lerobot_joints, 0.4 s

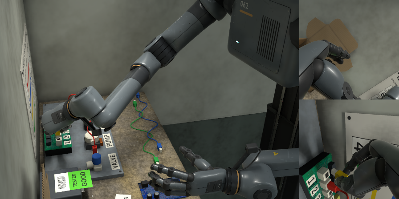R joints 38 24 -50 68 -8 -83 28, 653 -263 118, -11 -76 -64, 99 0 -17, 1, tips 29 33 123, 24 57 124, 6 44 66, -13 41 59. L joints -30 30 -26 119 19 16 84, 446 138 218, 47 -88 8, -88 -47 -4, 96, tips 17 13 122, 29 -106 123, 6 -107 125, -18 -107 121. Torso joints 791. Base. Camera 788 773 788, -36 -80 -49, -92 40 2
{"right_j1.pos": 37.7, "right_j2.pos": 24.3, "right_j3.pos": -50.3, "right_j4.pos": 67.5, "right_j5.pos": -7.6, "right_j6.pos": -82.9, "right_j7.pos": 27.7, "right_grip.pos": 1, "right_thumb_x.pos": 29.4, "right_thumb_y.pos": 33.1, "right_thumb_z.pos": 123.2, "right_index_x.pos": 24.4, "right_index_y.pos": 57.1, "right_index_z.pos": 123.9, "right_middle_x.pos": 5.6, "right_middle_y.pos": 44.1, "right_middle_z.pos": 65.9, "right_ring_x.pos": -13.3, "right_ring_y.pos": 40.6, "right_ring_z.pos": 58.8, "left_j1.pos": -29.7, "left_j2.pos": 29.6, "left_j3.pos": -26.1, "left_j4.pos": 119.4, "left_j5.pos": 19.5, "left_j6.pos": 15.7, "left_j7.pos": 83.8, "left_grip.pos": 100, "left_thumb_x.pos": 16.8, "left_thumb_y.pos": 12.6, "left_thumb_z.pos": 122.0, "left_index_x.pos": 29.1, "left_index_y.pos": -106.0, "left_index_z.pos": 123.5, "left_middle_x.pos": 5.6, "left_middle_y.pos": -106.9, "left_middle_z.pos": 124.6, "left_ring_x.pos": -18.0, "left_ring_y.pos": -107.0, "left_ring_z.pos": 121.0, "t1.pos": 790.7, "forward.pos": 0.0, "left.pos": 0.0, "turn_left.pos": 0.0}

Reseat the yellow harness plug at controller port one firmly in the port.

{"right_j1.pos": 38.3, "right_j2.pos": 24.9, "right_j3.pos": -52.6, "right_j4.pos": 65.7, "right_j5.pos": -7.9, "right_j6.pos": -82.9, "right_j7.pos": 23.5, "right_grip.pos": 0, "right_thumb_x.pos": 30.7, "right_thumb_y.pos": 60.6, "right_thumb_z.pos": 111.2, "right_index_x.pos": 22.6, "right_index_y.pos": 31.6, "right_index_z.pos": 110.5, "right_middle_x.pos": 5.6, "right_middle_y.pos": 44.1, "right_middle_z.pos": 66.6, "right_ring_x.pos": -13.2, "right_ring_y.pos": 40.6, "right_ring_z.pos": 58.7, "left_j1.pos": -29.7, "left_j2.pos": 29.6, "left_j3.pos": -26.1, "left_j4.pos": 119.4, "left_j5.pos": 19.5, "left_j6.pos": 15.7, "left_j7.pos": 83.8, "left_grip.pos": 100, "left_thumb_x.pos": 16.8, "left_thumb_y.pos": 12.6, "left_thumb_z.pos": 122.0, "left_index_x.pos": 29.1, "left_index_y.pos": -105.9, "left_index_z.pos": 123.5, "left_middle_x.pos": 5.6, "left_middle_y.pos": -106.9, "left_middle_z.pos": 124.6, "left_ring_x.pos": -18.0, "left_ring_y.pos": -107.0, "left_ring_z.pos": 121.0, "t1.pos": 790.8, "forward.pos": 0.0, "left.pos": 0.0, "turn_left.pos": 0.0}
